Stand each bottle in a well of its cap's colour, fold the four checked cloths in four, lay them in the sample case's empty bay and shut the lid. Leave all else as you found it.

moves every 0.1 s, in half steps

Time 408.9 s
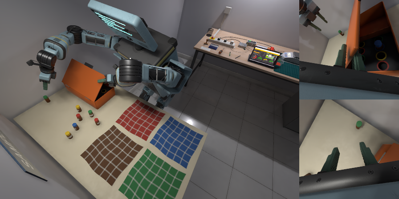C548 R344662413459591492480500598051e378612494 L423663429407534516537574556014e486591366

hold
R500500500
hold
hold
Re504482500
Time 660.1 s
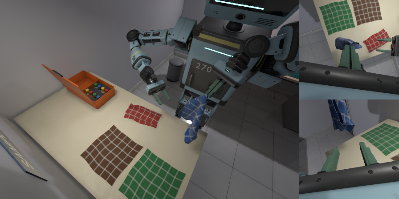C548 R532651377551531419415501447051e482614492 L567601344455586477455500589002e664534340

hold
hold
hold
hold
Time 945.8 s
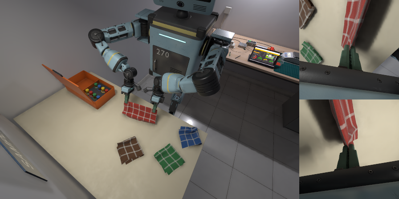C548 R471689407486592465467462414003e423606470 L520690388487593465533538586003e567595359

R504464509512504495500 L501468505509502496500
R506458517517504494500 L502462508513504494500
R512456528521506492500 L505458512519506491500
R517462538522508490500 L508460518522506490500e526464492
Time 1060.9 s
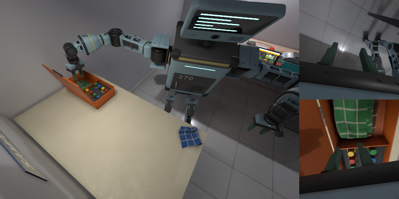C548 R381671447495600492547510588044e450611489 L667676348503600506407500536054e724620394

R546464492506482497500
R547468491506480497503
R549470487505480496500
R549474484505480496500e510498515
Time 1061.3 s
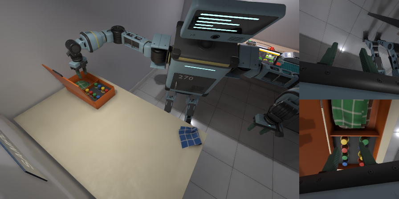C548 R391663445498600496534505594047e453608494 L667676348503600506407500536054e724620394

R549478484505482496500
R546484485504484498504
R540488487504486498500
R530490488504490498500
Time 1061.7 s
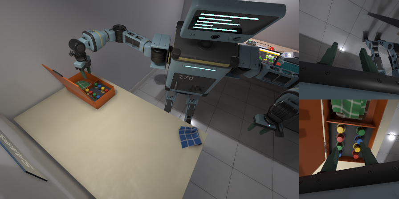C548 R401660442500600499522501597051e455607497 L667676348503600506407500536054e724620394

R522494490503494499500
R513498494501496498500
R505500499
hold
hold
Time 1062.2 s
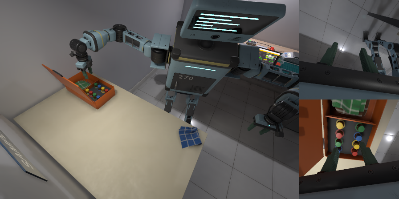C548 R403660441500600500520500598051e455607498 L667676348503600506407500536054e724620394

R512498491500494500500
R526496483500486500500
R541496473500478500500
R553496466500472500500e502506504
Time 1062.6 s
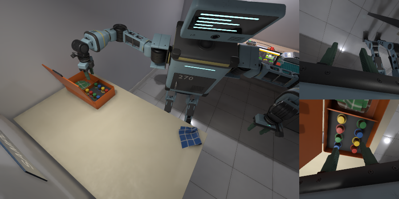C548 R408659437500600500510500599051e456607498 L667676348503600506407500536054e724620394

R557494462500468500500
R559494458498466499500
R561494459498466499500
R564496459500466500503
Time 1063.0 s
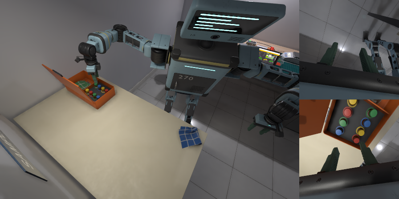C548 R421658429500600499485500599051e456607498 L667676348503600506407500536054e724620394

R564496459501466498500e489506487
R561496459501466498500e487510483
R559498458498466499500
R562500458498464499500
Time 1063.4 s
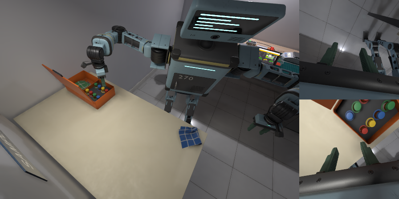C548 R435657420500600500460500592054e453608495 L667676348503600506407500536054e724620394

R561498459500466500500
R562498458501468498500
R570500453501470498500
R574502449498472499500
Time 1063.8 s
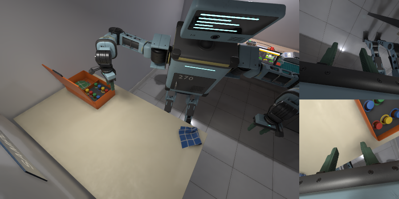C548 R449657410500600500439500579054e449608487 L667676348503600506407500536054e724620394

R576502445498474499500
R577504443500476500500
R577504441500478500500
R577506441500478500500
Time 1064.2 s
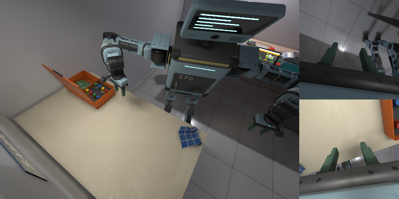C548 R466657398500600500425500567054e442611471 L667676348503600506407500536054e724620394

R577506441500476500500
R577508441499476497500
R577508441498476499500e494514392
R575508440500476500500e502512390
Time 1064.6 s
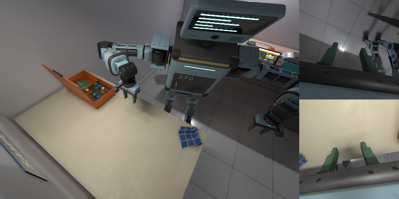C548 R483659385500600500415500552054e439615448 L667676348503600506407501536054e724620394

R574508441500476500500
R577512443501476498500
R579512444498476499500
R580510447498478499500
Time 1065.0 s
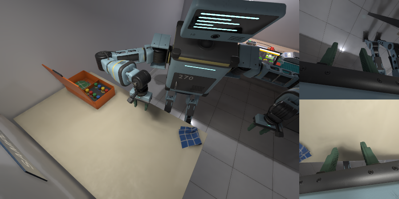C548 R500661372500600500407500536054e443619423 L667676348503600506407500536054e724620394

R582510451500482500500e540510401
R585512457500484500500e546506406
R588512461498486499500 L500500500
R589512467498486499500
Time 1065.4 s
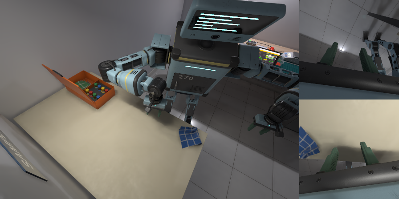C548 R518664363500600500403500524054e453621402 L667676348503600506407500536054e724620394

R591516472500486500500
R592518478498488499500
R593518480498488499500
R593520483500488500500
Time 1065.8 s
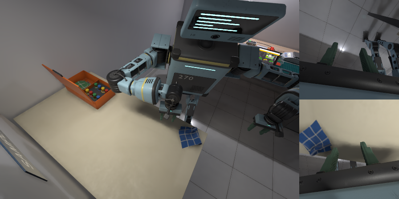C548 R539667357500600500401500514054e468624386 L667676348503600506407500536054e724620394

R592522485500486500500e575506444
R591522487498486499500
R591522487498486499500
R592528489500486500500
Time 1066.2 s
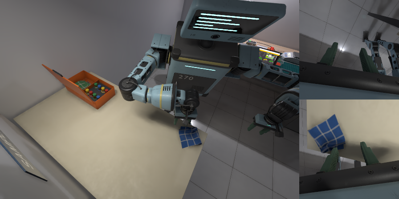C548 R559672354500600500400500504054e485627375 L667676348503600506407501536054e724620394

R590532493498488499500
R588538496498490499500
R583542500500492500500
R577542503500492500500
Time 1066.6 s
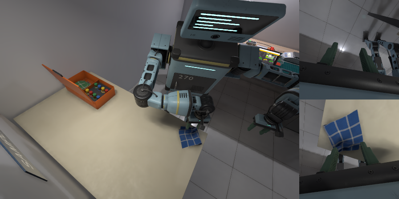C548 R578680353500600500400500496054e503631369 L667676348503600506407500536054e724620394

R567538505498492499500e561514492
R553534505498494499500e547510495
R539524504498496499500
R528518503500496500500
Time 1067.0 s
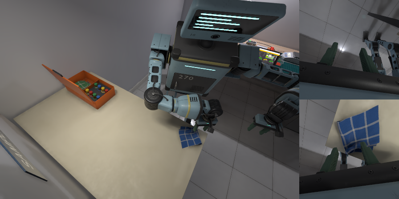C548 R590688354500600500400500491054e514634368 L667676348503600506407500536054e724620394

R515510502
hold
hold
hold
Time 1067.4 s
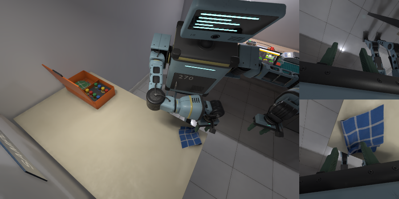C548 R592689355500600500400500490054e516635368 L667676348503600506407500536054e724620394

R501512503501502498497
R502528504500504500492
R504546505500506500500
R504556505498508499500
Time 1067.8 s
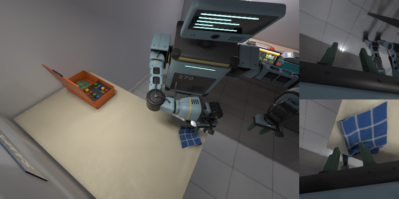C548 R593694355500600500400500493046e517638369 L667676348503600506407500536054e724620394

R502554504
R502544501500502500500
R500534500
R500526500
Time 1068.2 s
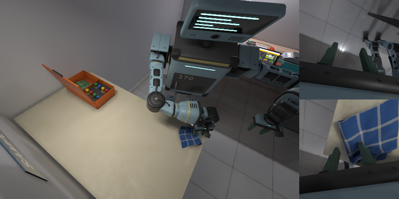C548 R593705356500600500400500496046e517644370 L667676348503600506407500536054e724620394

R500512500
hold
hold
R500500500
R500502500
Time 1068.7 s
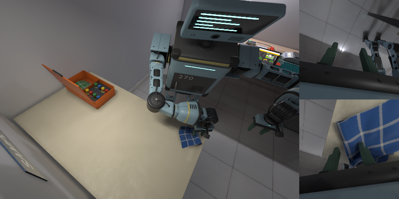C548 R593706356500600500400500495046e518645371 L667676348503600506407500536054e724620394

R500506500
R500510500
R500510500
R500508500
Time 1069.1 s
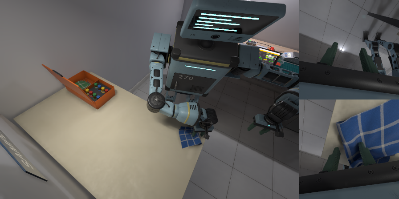C548 R593708356500600500400500495046e518646371 L667676348503600506407500536054e724620394

R500508500
R500508500
R500506500
R500506500500500500496
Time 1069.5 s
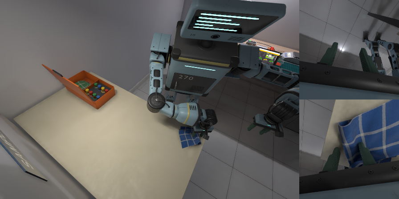C548 R593709356500600500400500495046e518646371 L667676348503600506407500536054e724620394

hold
R500506500
hold
R500506500500500500496
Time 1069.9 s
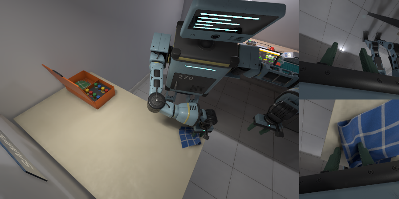C548 R593709356500600500400500495039e518646371 L667676348503600506407500536054e724620394

hold
R500506500501500498496
hold
R502506501499500497496
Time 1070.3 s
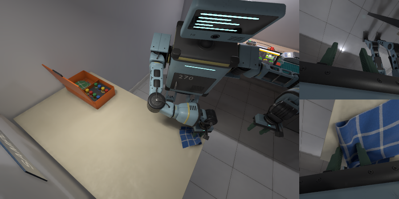C548 R593709356500600500400500495031e518646371 L667676348503600506407500536054e724620394

hold
R500506500501500498497
hold
R500506500500500500497
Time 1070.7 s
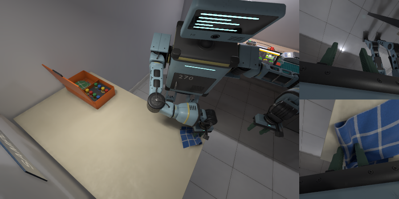C548 R593709356500600500400500495026e518646371 L667676348503600506407500536054e724620394

hold
R502506501500500500496
hold
R500504500501500498496
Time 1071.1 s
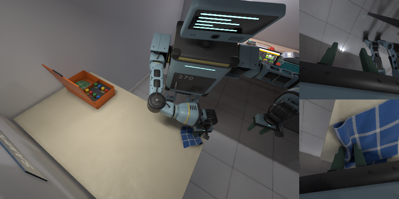C548 R593709356499600500400499495019e518646371 L667676348503600506407500536054e724620394

R500506500
R500506500501500498495
hold
R500506500500502500493
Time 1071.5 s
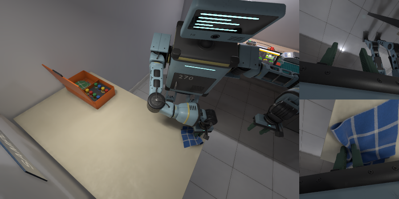C548 R593709356500600500400500495014e518646371 L667676348503600506407500536054e724620394

R500506500500502500493
hold
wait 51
R497498501
R497486501500498500500
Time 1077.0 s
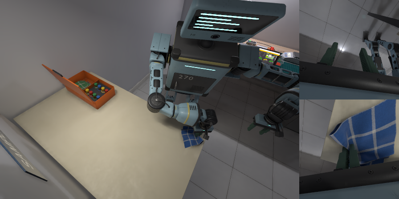C548 R593709356500600500400500496004e518646371 L667676348503600506407500536054e724620394

R494468499500498500495
R491454499
R488450500
R485450498
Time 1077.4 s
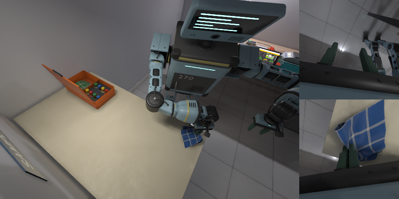C548 R591700356500600500400500495003e515642370 L667676348503600506407500536054e724620394

R482448499500502500500
R479450499
R478452498
R474454496e475470495
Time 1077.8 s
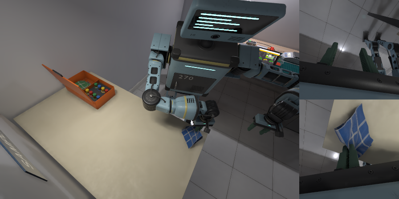C548 R587689355500600500400500496003e511638369 L667676348503600506407500536054e724620394

R470456499500502500500
R466458499
R463460499500504500500
R462464498502506501500
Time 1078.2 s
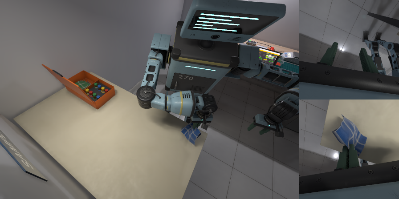C548 R580680355501600499400500497003e504632369 L667676348503600506407500536054e724620394

R457468498502506501500
R455470497500504500500
R453472498500504500500
R452476499502504501500
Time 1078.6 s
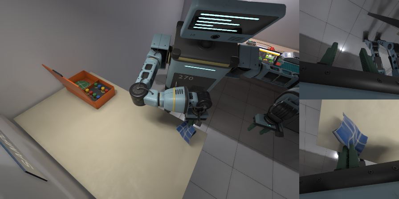C548 R570673355500600500400500501003e495629371 L667676348503600506407500536054e724620394

R453480498500506500500
R454482499
R459486499500504500500
R466490499
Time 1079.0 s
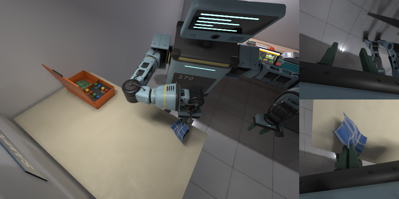C548 R560669354501600499400501504003e486627374 L667676348503600506407500536054e724620394

R473494498502502501500
R482496499
R491498499
hold
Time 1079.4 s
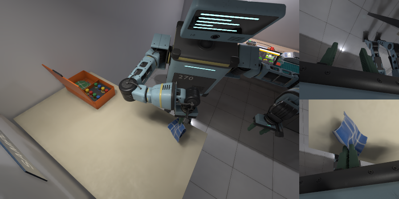C548 R556668354500600500400500505003e483627376 L667676348503600506407500536054e724620394

hold
hold
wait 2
R483498502500504500500e483492509
R463496504500506500500
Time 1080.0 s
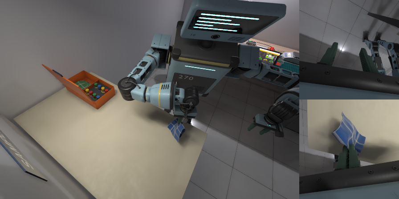C548 R553668354500600500400500507003e482626377 L667676348503600506407500536054e724620394

R440492507500508500500
R425492509500510500500
R418490510500512500500
R414488512500512500500
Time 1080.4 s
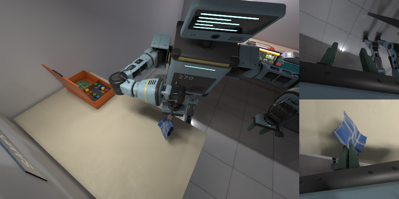C548 R537666356501600500401501514003e469625385 L667676348503600506407500536054e724620394

R412488516502512501500
R412488516502514501500
R413488518500514500500
R414488524500512500500e445484574
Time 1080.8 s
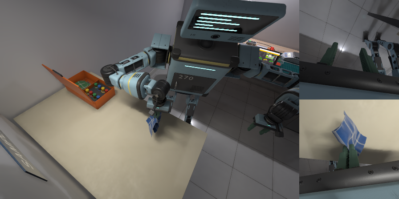C548 R518663360501600500403501523003e456624400 L667676348503600506407500536054e724620394

R417488527502512501500e449482575
R417488530502514501500
R419488536500514500500
R421486539500514500500
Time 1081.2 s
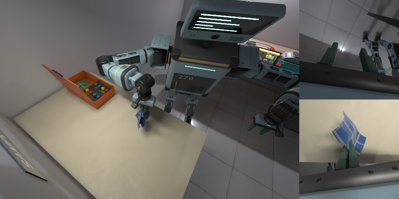C548 R500660367501600499406501533003e445620417 L667676348503600506407500536054e724620394

R424488543502516501500
R424486546502520501500
R427486550500522500500
R427486550500524500500
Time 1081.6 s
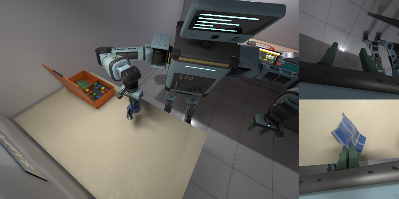C548 R486658376501600500411501545003e440617437 L667676348503600506407500536054e724620394

R428486551502524501500
R428484551502524501500
R428484551500522500500
R427484552500522500500
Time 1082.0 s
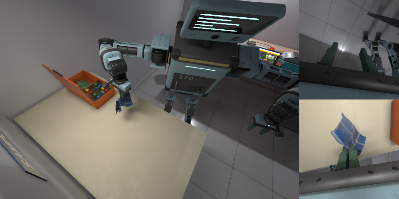C548 R470655387501600500420501559003e440613457 L667676348503600506407500536054e724620394

R427486552500524500500
R430486552502524501500
R429488553502522501500e519492567
R429490553500522500500e521496566
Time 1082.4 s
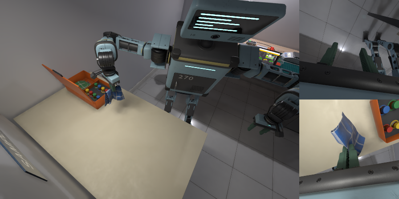C548 R452651400501600500432501574003e443610474 L667676348503600506407500536054e724620394

R429492553499524502500e524494563
R430492556502524501500e523494555
R432494557502526501500
R433496558500530500500
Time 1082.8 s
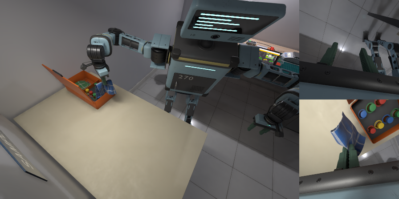C548 R437650413501600500448500585003e448608486 L667676348503600506407500536054e724620394

R437498563500532500500
R440498567502532501500
R445498570501534503500e527500541
R450498573499534502500
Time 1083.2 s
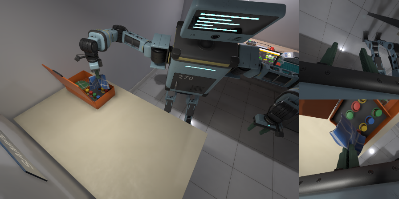C548 R424649427500600500471501596003e454607496 L667676348503600506407500536054e724620394

R453498577500532500500
R454500578502532501500
R457500577502532501500
R459498578502534501500e525500529
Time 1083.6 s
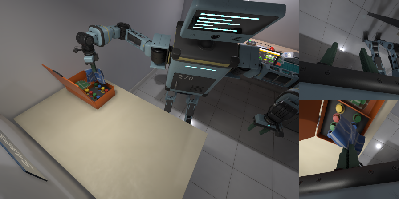C548 R414649444500600500494500600003e461606504 L667676348503600506407500536054e724620394

R458500580500534500500e523504525
R460502581500534500500e522500522
R464504581502532501500e521496519
R467504583502530501500e521500519
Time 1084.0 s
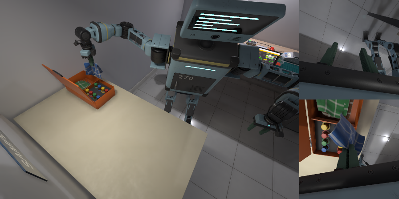C548 R406650462501600500519500598003e465606509 L667676348503600506407500536054e724620394

R471508585502532501500
R474512584500532500500
R474516580500532500500
R474520573502532501500
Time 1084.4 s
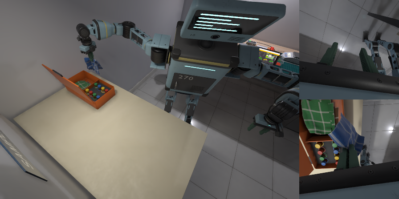C548 R400653480501600500542500591003e469606512 L667676348503600506407500536054e724620394

R477536563502526501500
R480552551501518503500
R484556535500510500500
R490552522500506500500
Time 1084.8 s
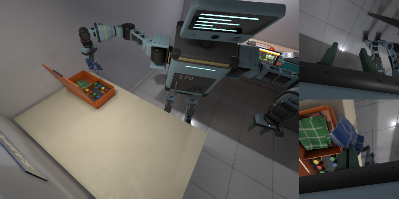C548 R396664490501600500553500585003e470609513 L667676348503600506407500536054e724620394

R493540512500504500500
R497528510500504500500
R500514504
hold
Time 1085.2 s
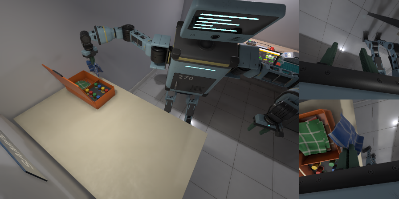C548 R395669492501600500554500584003e469612513 L667676348503600506407500536054e724620394

R500500500
hold
hold
hold
